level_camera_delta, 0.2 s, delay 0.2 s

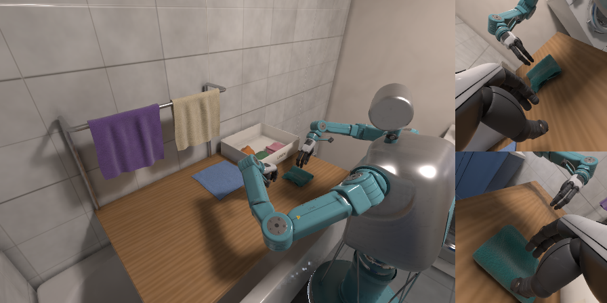R 402 692 1016, -14 98 -15, -69 -20 -70, 48, tips 15 15 124, 21 78 126, 4 78 125. L 189 660 821, 16 97 18, -67 24 -71, 28, tips 15 -25 124, 21 -68 125, 4 -69 125. Base. Camera 762, -1 51 86, 100 1 0

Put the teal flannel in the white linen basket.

R493540497500504499501t500500500i500500500m500500500 L500500500t500500500i499499499m500500500 B500500500
